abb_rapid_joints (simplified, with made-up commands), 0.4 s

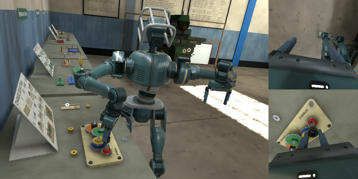R joints 83 31 -80 76 -103 103 -35, 547 -217 106, -3 -17 -98, 98 -21 0, 33. L joints 148 95 -122 132 -76 112 -139, 272 373 208, -1 0 -100, 0 -100 0, 110. Torso joints 403. Base. Camera 1277 -156 607, -94 5 -34, 2 99 10
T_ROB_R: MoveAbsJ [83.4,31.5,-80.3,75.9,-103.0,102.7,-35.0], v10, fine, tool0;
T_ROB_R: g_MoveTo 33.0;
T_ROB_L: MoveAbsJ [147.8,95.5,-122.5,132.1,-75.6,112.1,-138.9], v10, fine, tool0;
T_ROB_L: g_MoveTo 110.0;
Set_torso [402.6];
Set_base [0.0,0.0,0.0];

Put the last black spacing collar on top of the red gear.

T_ROB_R: MoveAbsJ [83.0,30.5,-80.5,75.0,-103.3,102.2,-34.9], v20, fine, tool0;
T_ROB_R: g_MoveTo 21.0;
Set_base [0.1,0.1,0.0];
